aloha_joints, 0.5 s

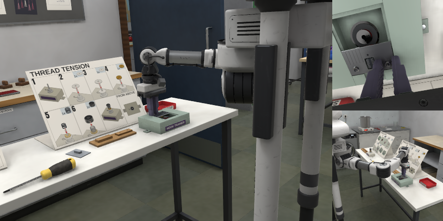R joints 70 90 -85 103 -89 95 -141, 717 -167 908, 1 0 -100, 11 99 0, 15. Torso joints 615. Camera -114 725 1259, 63 -73 -28, -77 -63 -7
[1.230, 1.568, -1.478, 1.792, -1.560, 1.659, -2.469, 0.13, 0.615]

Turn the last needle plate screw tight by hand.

[1.231, 1.568, -1.477, 1.793, -1.561, 1.658, -2.471, 0.00, 0.615]
